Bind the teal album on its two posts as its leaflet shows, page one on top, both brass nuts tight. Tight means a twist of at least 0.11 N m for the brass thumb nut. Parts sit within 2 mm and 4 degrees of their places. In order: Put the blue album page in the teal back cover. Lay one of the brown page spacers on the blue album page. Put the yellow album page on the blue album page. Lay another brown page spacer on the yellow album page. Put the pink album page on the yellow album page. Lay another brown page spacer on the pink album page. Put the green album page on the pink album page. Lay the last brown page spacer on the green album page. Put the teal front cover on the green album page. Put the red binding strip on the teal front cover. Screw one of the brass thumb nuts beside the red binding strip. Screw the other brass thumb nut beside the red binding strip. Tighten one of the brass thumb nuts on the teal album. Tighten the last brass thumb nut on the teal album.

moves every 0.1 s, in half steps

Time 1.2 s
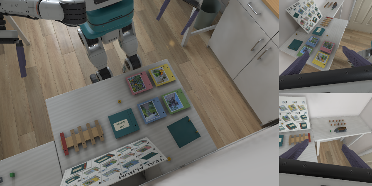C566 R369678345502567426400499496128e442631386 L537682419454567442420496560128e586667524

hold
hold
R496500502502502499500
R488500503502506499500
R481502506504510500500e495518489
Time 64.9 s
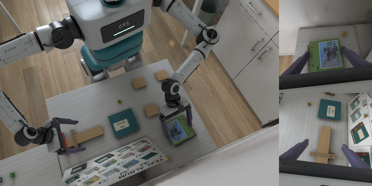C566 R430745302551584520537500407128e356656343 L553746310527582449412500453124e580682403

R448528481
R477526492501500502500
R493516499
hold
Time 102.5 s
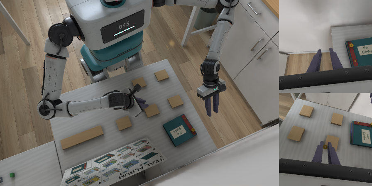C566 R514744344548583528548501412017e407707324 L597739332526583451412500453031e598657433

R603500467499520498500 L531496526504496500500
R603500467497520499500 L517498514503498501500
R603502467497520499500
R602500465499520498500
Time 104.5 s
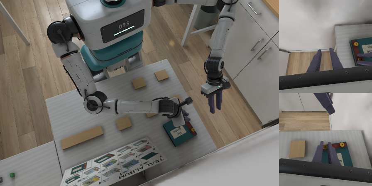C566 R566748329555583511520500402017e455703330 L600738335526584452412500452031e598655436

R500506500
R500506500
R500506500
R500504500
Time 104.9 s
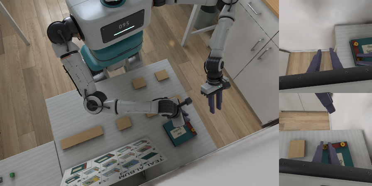C566 R566749329555583511520500402017e455703330 L600738335526584452412500452031e598655436

hold
hold
R500502500500500500511
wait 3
R500494500500500500507 L497500499500498500500
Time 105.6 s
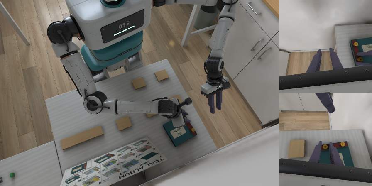C566 R566750329555583511520500402028e455704330 L600738335526584452412500452031e598655436

R497482499 L493500499503494503500
R488478492500506496500 L484504498505488507500
R472482481501514491500 L474506496507482510500
R457490475501520487500 L465508493510476513500
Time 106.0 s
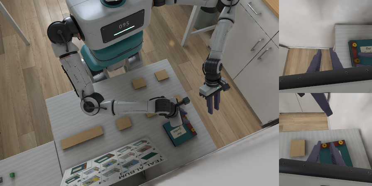C566 R563746327558581508515500401035e450705328 L597739335526587457417498444031e597655432

R447494468501526482500e416544497 L457508490513472516500
R444498465500528480500 L455508491513470516500
R444502465500526480500 L456508493512470517500
R450510469501524482500 L456508493512470517500
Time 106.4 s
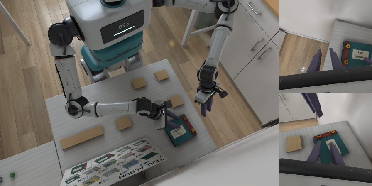C566 R551745320569572496495499400035e431713328 L588741333523593471432494427031e593655421

R459522476501520487500 L453508492514470518500
R474526485501512491500 L452508490514470518500
R491520493 L455508491512470517500e474502455
R499516498 L455508491512470517500
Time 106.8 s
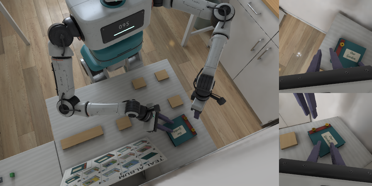C566 R545749316574567489485500401035e422718332 L579742331516597484449494414031e588656410

R500514500 L455508491512470517500
L453510492512470517500
L455510491511472515500
L464514492510478513500
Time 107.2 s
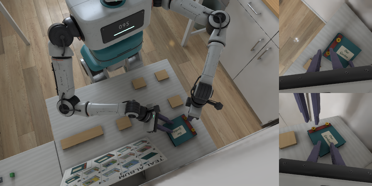C566 R545751316574567489485500401035e422719332 L567745329505600496473498404031e582659402

L476520495507486510500
L488522497504492505500
L495522498
L500518500
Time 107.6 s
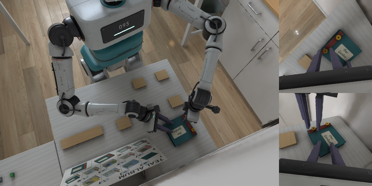C566 R545751316574566489485500401035e422719332 L564749328500600501480501402031e580663399

hold
hold
L500500500
hold
L500500500498500501469
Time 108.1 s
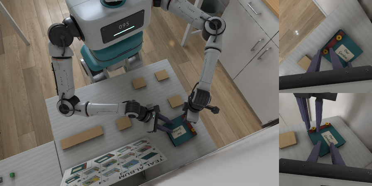C566 R545751316574566489485500401035e422719332 L564750328500600500480500402031e580663399

hold
L502500499500500500500
hold
hold
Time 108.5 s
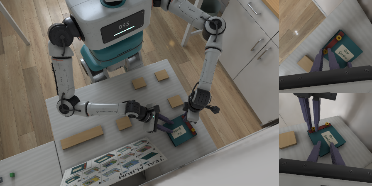C566 R545751316574566489485500401035e422719332 L564750328500600500480500402017e580663399

hold
L500502500500524500500
L500502500500568500500
L500502500500598500500
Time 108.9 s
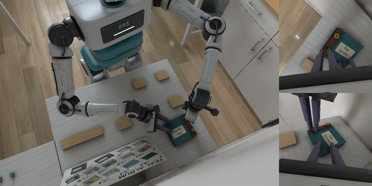C566 R545751316574566489485500401035e422719332 L564750328500600500466500406016e580664399

L500502500500606500500
L500502500500608500500
L500502500500608500500
L500502500500608500500
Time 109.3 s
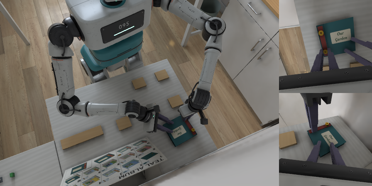C566 R545751316574566489485500401035e422719332 L564750328500600500405500469016e580665399

L500500500500608500500
L500500500502608499500
L500502500502610499500e497500497
L499502498501610502500
